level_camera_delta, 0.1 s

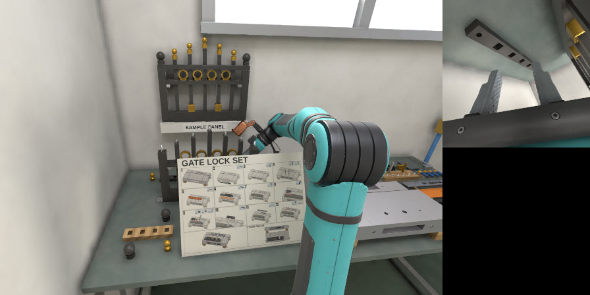R 105 496 896, -68 73 -3, -19 -21 -96, 42. Base. Camera 615, 1 44 90, 100 -3 0

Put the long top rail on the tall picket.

R470554527520469505500 B500500500
